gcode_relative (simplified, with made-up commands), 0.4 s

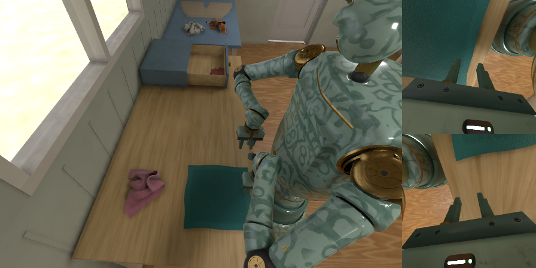R 243 -108 68, 1 1 -100, 100 4 1, 38. L 239 116 68, 1 0 -100, -100 -3 -1, 38. Base. Camera 439 442 813, 2 -63 -77, -100 -6 2

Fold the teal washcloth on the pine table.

T2 G91 G1 X-0.3 Y0.4 Z-0.4
M100 (base) -3.8 71.6 0.0
